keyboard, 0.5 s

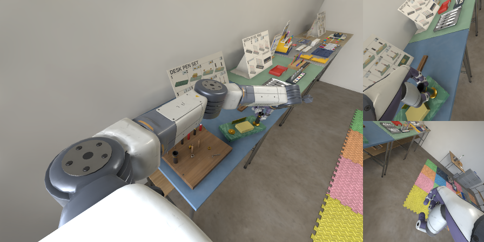R 515 340 -51, 0 100 0, 77 0 64, 11, tips 18 28 107, 18 66 108, 6 43 74, -10 40 66, -21 39 59. L 399 494 559, 0 100 3, 4 3 -100, 14, tips 15 -32 124, 23 -60 125, 7 -62 125, -10 -43 56, -22 -42 51. Head 51 43. Camera 1352, 0 69 73, 100 0 0

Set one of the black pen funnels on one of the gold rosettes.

L> f2 e5 x14
